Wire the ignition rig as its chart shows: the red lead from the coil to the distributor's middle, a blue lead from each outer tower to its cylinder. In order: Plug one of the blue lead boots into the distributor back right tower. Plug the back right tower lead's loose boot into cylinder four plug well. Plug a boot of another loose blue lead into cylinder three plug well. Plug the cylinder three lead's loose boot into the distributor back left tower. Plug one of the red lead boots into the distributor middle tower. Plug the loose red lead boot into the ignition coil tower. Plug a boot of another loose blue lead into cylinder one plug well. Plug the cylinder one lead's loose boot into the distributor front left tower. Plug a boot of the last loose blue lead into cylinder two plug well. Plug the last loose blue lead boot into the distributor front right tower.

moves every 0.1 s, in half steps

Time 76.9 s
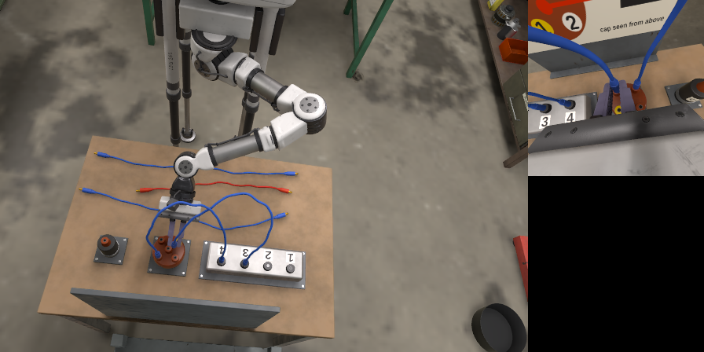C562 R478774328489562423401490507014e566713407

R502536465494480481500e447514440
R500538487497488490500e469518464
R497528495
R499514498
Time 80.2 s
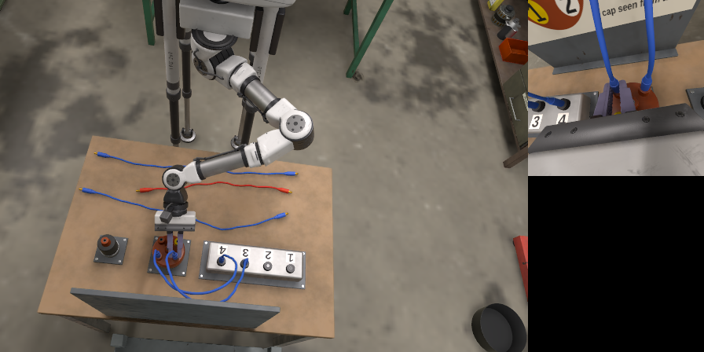C562 R479787323502560420400500497014e559721397

R502530499507500501500
R502530499
R500530500
R502532499
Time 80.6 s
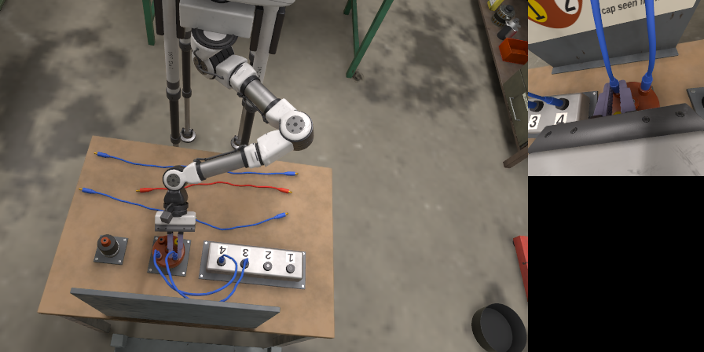C562 R479788323502559420400500497014e559722397

hold
R502534499
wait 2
R502522499
R502512499506500499500
R502502499
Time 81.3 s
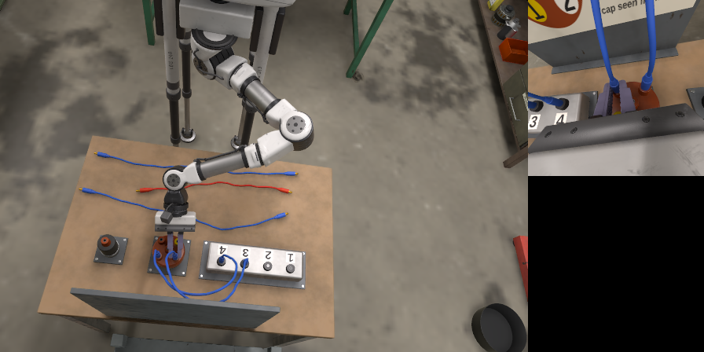C562 R479788323502560420400500497014e559722397

R502496499504500498500
Re497488499
hold
R500496500
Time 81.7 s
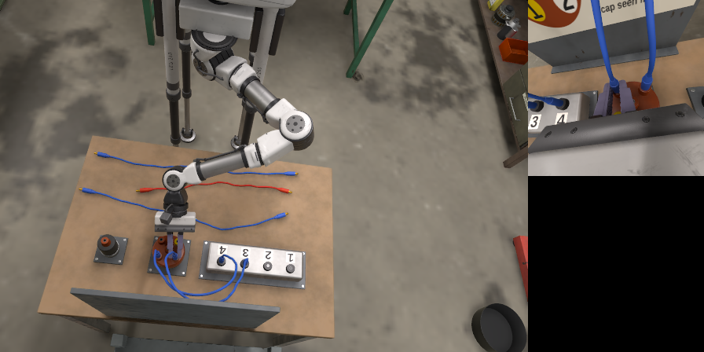C562 R479788323502561421400500497014e559720397

hold
hold
R500500500500500500500
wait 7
R500500500500500500510
R500500500500500500508
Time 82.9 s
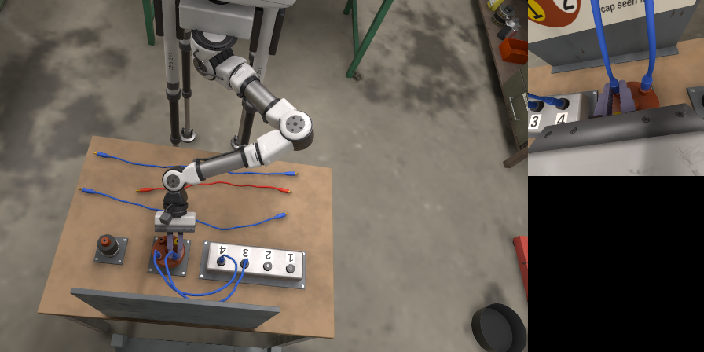C562 R479788323502561421400500497014e559720397

hold
hold
hold
hold
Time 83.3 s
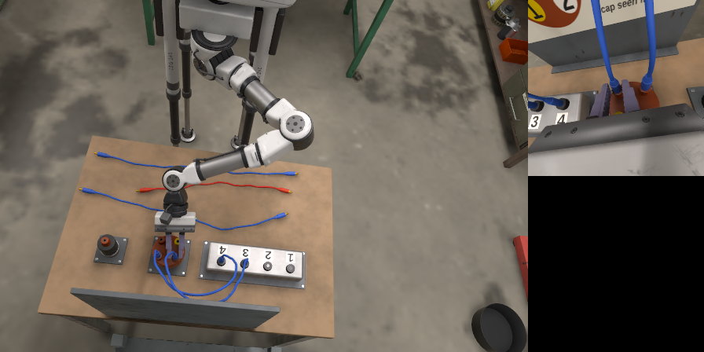C562 R479787323502561421400500497022e559720397

hold
hold
R499488512498500501500
R498476526497498504500
R493460542502496520500
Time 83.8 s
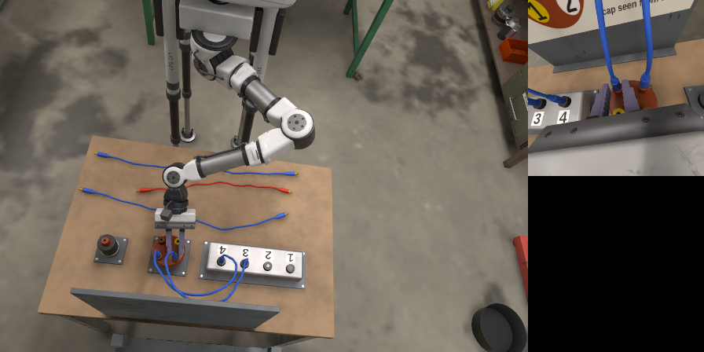C562 R479785326502561421400499497022e560720398

R485450552506494540503e545506546
R467448543511490558500e541524542
R449452532516488567500e530546529
R442472540522486570500e527570524
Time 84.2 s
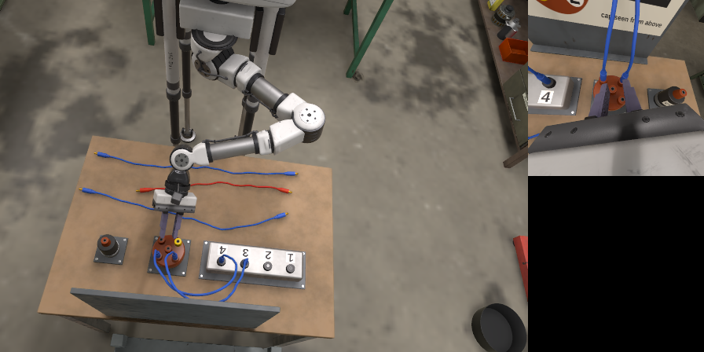C562 R472774335483564425408462488025e568725406

R444494556526486568500e518584524
R450510568533484564500e518590529
R459518575540484560503e515590535
R467522577545482558500e517584543
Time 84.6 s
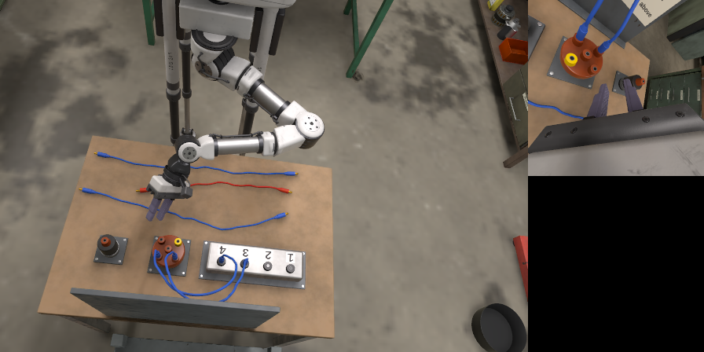C562 R461775349460567438438430464028e572743413

R472526579549482553500e511580546
R476530581554482548500e504572546
R478532580557480542500e503566544
R479534579562480535500e499560537
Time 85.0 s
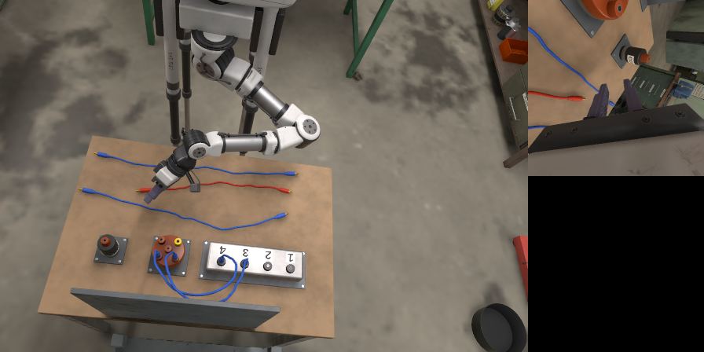C562 R456781366442570458472434430028e574759422

R483536578565478531503e493552533
R480546572567478523500
R480552563566478517500
R479556545558480510500
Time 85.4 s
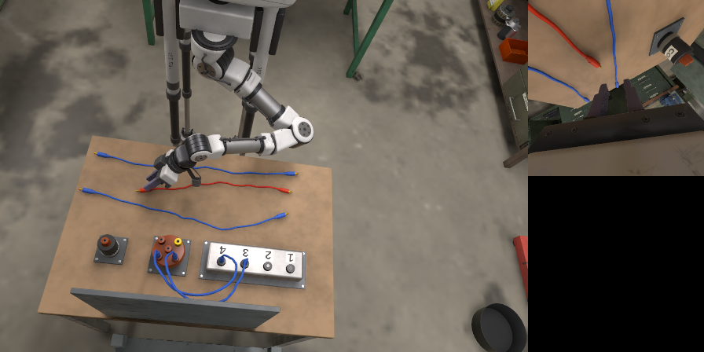C562 R452790382433573483496474404031e571771428

R481552528548484504500
R485542515530490502500e487518493
R491530505516494500500e493508495
R496516502507496501500
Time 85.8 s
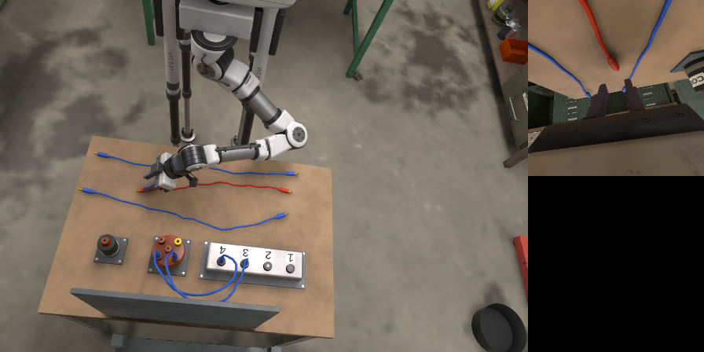C562 R449799386433574496505499400031e568776427

hold
R500500500
hold
R499502498
R493514495
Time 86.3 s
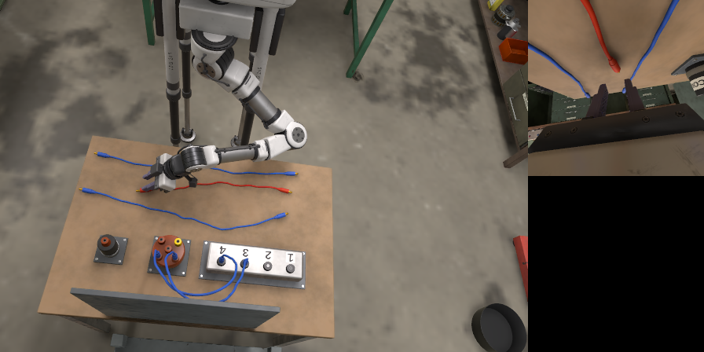C562 R448800386433574496506500400031e568776428

R487526493500502500500
R488538495
R495544498501502497500
R500538500
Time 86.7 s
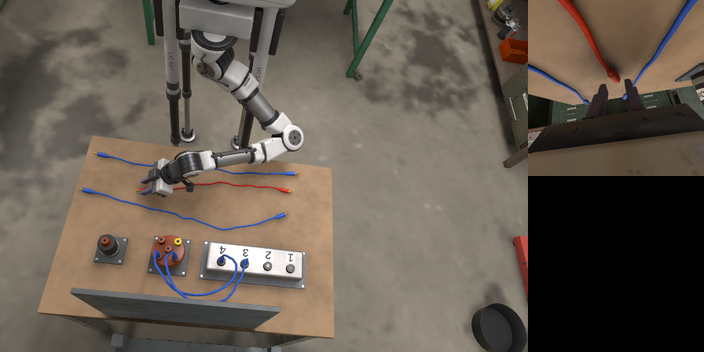C562 R446808385433574497504500400031e566779428

R502524499500500500500
R500510500
R500502500
hold
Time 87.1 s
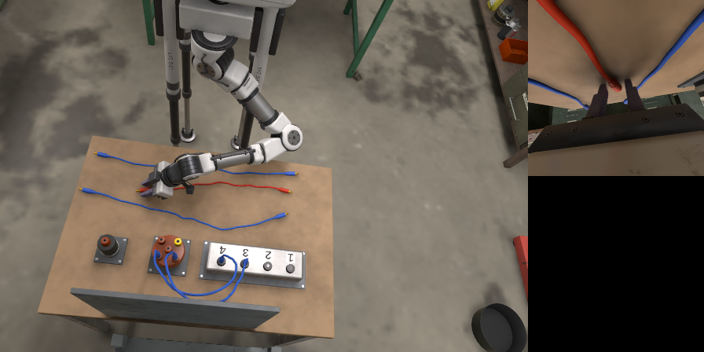C562 R446811385433574497504500400031e565780429

R500500500500500500469
hold
hold
hold
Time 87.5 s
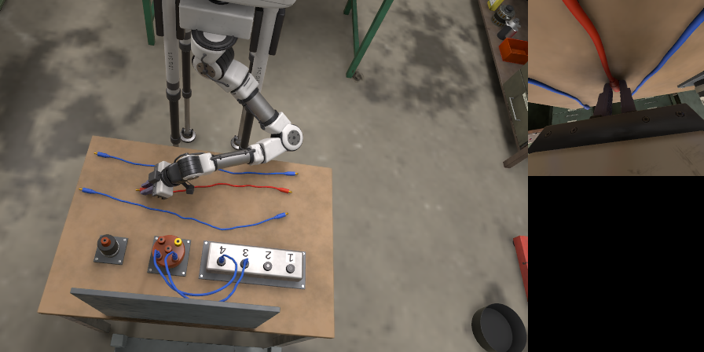C562 R446811385433574497504500400014e565780429

hold
hold
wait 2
R501488497497500499500
R503472496494502497500
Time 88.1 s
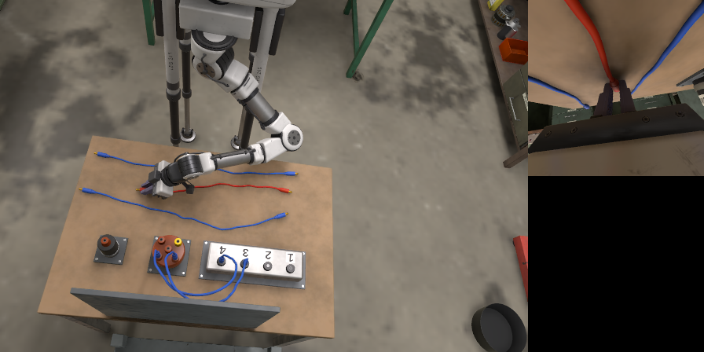C562 R446810385433574497504499400013e566780428

R503450494478510489500e507460462
R505434488464520479500
R508422482453528473500
R513416474451532468500
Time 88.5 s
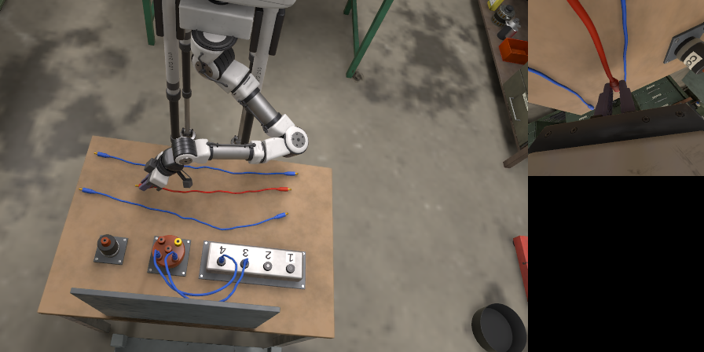C562 R448796382443581486490476404013e566768417

R518416463451536465500e495390428
R523420451453540464500e495382441
R531436435455542463500e501396463
R538450423455542463500e501410481
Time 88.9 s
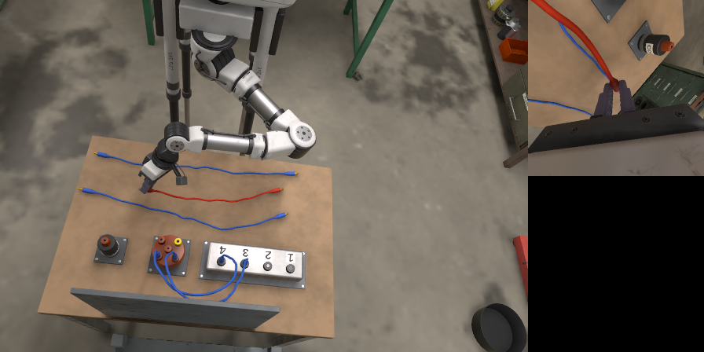C562 R453780372459586470454452426013e566745405

R545462414457540462500e503424494
R546472413458540461500e505432502
R545478412458540457500
R544484413459538454500
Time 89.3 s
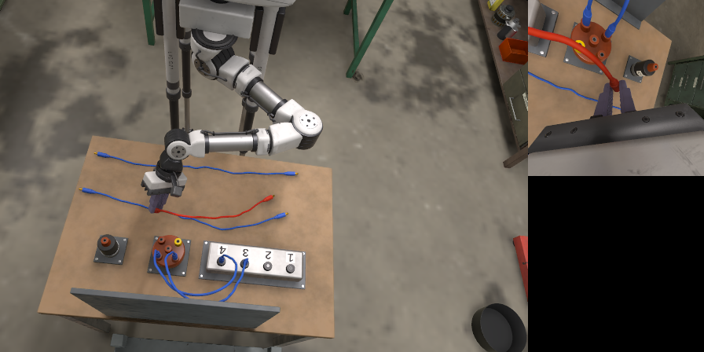C562 R464773351474583450418454466013e567729404

R543492415460534451500
R542498418462530450500e486450492
R535508426466526450500e478452485
R527518440470522453500e470466478
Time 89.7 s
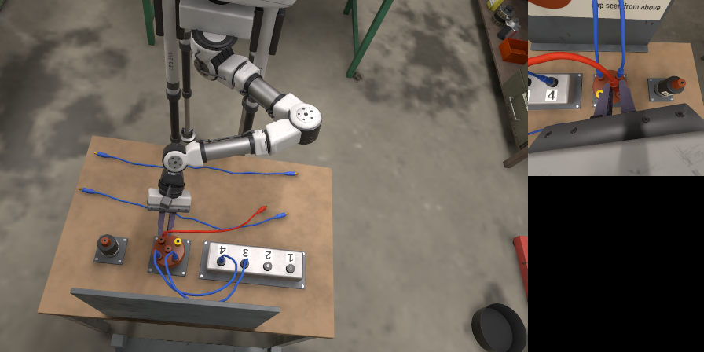C562 R472774334491573433402483495013e564719402

R515530460477514462500e476486477
R506538481486508474500e479500477
R501532493492504486500
R501524497496502493500
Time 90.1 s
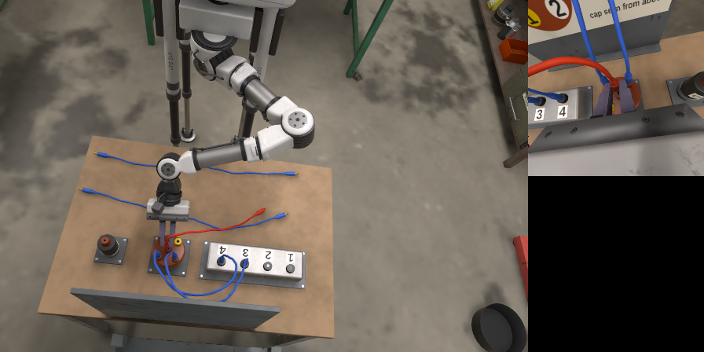C562 R473780330498567426400500502013e559718397

R500514500
hold
hold
hold
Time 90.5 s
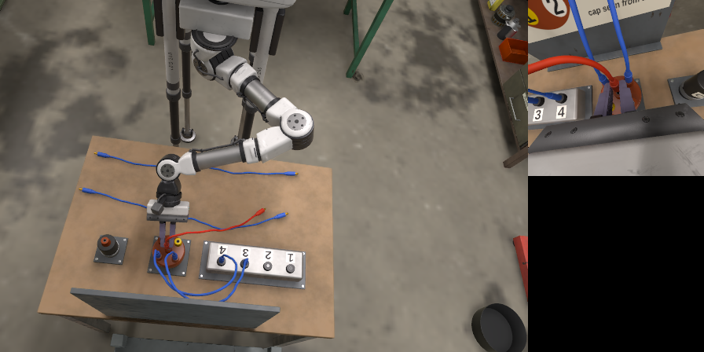C562 R473782330499567426400500502013e559719397

R501504502
R502510504
R502514504
R501514502
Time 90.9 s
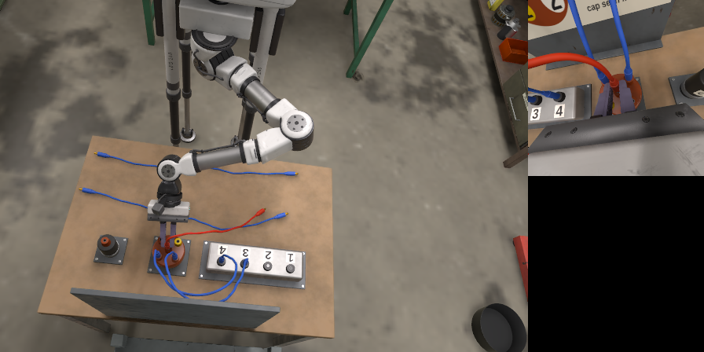C562 R473784330499567426400500502013e559721397

R500514500
R500514500
R500510500
hold
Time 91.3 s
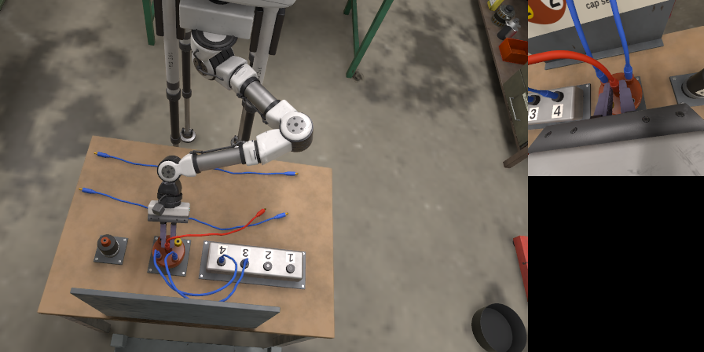C562 R473785330499566425400500502013e559722397

hold
R500520500e495502496
R501530502504500500500
R501532502
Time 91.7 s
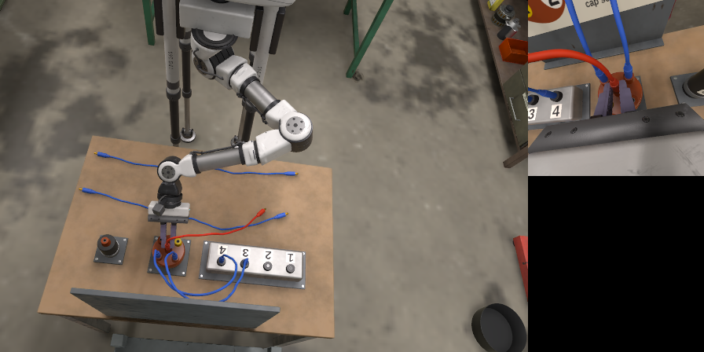C562 R473786330499566424400500502013e558722396

R501534502509500500500
R500536500
R501538502
R501540502
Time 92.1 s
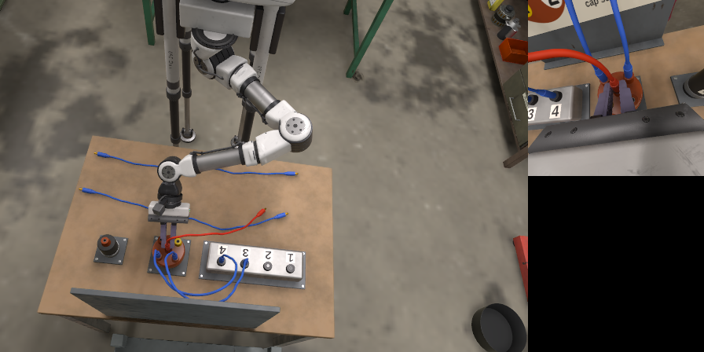C562 R473787330499565424400500502013e558723396

R501540502512500501500
hold
hold
R500522500509500500500
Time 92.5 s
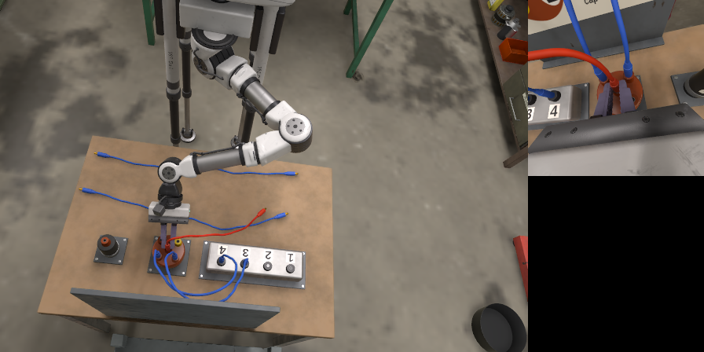C562 R473788330499566425400500502013e559724396

R500510500506500499500
R500502500
R500496500
hold
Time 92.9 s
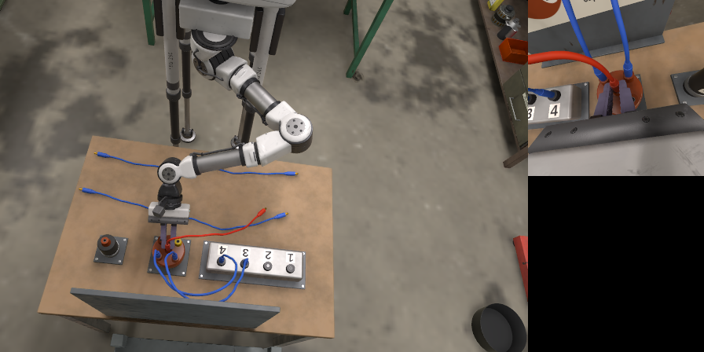C562 R473788330499568426400500502013e559723396

R500494500
Re497492499
hold
R500494500497500499500
